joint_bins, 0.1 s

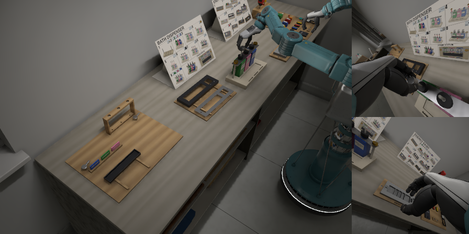R joints 115 59 -104 118 -116 68 -114, 519 -251 224, 0 0 -100, 100 -1 0, 35, tips 15 22 124, 24 72 125, 7 72 125. L joints 99 8 -89 48 52 -103 107, 660 202 214, 4 4 -100, -31 -95 -5, 14, tips 15 -32 124, 23 -61 125, 6 -62 126. Torso joints 292. Base. Camera -178 1457 1139, 52 -46 -72, -66 -75 1

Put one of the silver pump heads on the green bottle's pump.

128 128 128 128 128 128 128 94 128 128 128 128 128 128 128 128 128 127 127 127 127 127 128 129 1 128 128 128 128 128 128 128 128 128 128 128 128 128
